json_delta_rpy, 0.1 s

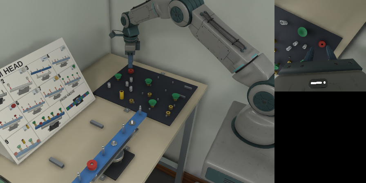R 688 -197 64, -1 0 -100, 48 -88 -1, 42. Base. Camera 97 761 738, 40 -69 -60, -86 -51 2

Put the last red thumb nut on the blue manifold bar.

{"arm": {"position": {"x": 0.8, "y": -1.2, "z": -2.2}, "rotation": {"roll": -0.2, "pitch": 0.1, "yaw": 0.1}}}
